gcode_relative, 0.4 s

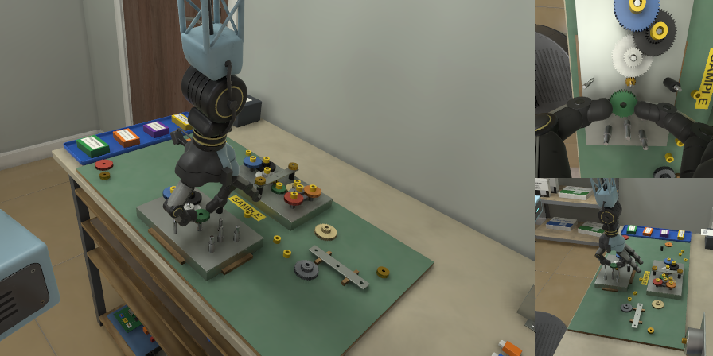R 536 22 79, 3 11 -99, 98 -19 1, 25, tips 0 -26 158, 30 122 159, 0 23 160, -30 124 157. Camera 47 -420 596, 72 44 -54, 57 -82 10

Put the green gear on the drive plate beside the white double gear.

G91 G1 X0.2 Y0.1 Z-7.5 A-0.1 B0.0 C0.2 S10.8
